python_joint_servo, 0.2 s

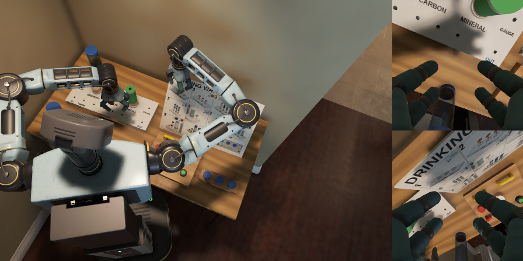R joints 122 73 -102 115 -74 102 20, 402 -313 311, 0 0 -100, -92 -38 0, 38, tips 19 -27 131, 19 28 131, -19 27 131, -19 -27 131. L joints 103 8 -103 93 -78 79 -14, 408 -48 189, 1 1 -100, -13 -99 -1, 44, tips 19 30 131, 19 -30 131, -19 -30 131, -19 30 131. Torso joints 682. Base. Camera -250 -197 1322, 40 -14 -91, -16 -98 8
right.servo_j([2.123, 1.277, -1.787, 2.010, -1.299, 1.787, 0.353])
right.gripper.move(0.038)
right.move_thumb(0.019, -0.027, 0.131)
right.move_index(0.019, 0.028, 0.131)
right.move_middle(-0.019, 0.027, 0.131)
right.move_ring(-0.019, -0.027, 0.131)
left.servo_j([1.792, 0.135, -1.793, 1.626, -1.367, 1.378, -0.250])
left.gripper.move(0.044)
left.move_thumb(0.019, 0.030, 0.131)
left.move_index(0.019, -0.030, 0.131)
left.move_middle(-0.019, -0.030, 0.131)
left.move_ring(-0.019, 0.030, 0.131)
torso.move(0.682)
base.move(0.000, 0.000, 0.000)

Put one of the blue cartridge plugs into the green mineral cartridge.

right.servo_j([2.123, 1.278, -1.786, 2.011, -1.299, 1.787, 0.354])
right.move_thumb(0.018, -0.027, 0.131)
right.move_index(0.019, 0.027, 0.131)
right.move_middle(-0.019, 0.028, 0.131)
left.servo_j([1.714, 0.116, -1.862, 1.623, -1.439, 1.290, -0.214])
left.move_thumb(0.019, 0.031, 0.131)
left.move_middle(-0.019, -0.031, 0.131)
left.move_ring(-0.019, 0.031, 0.131)
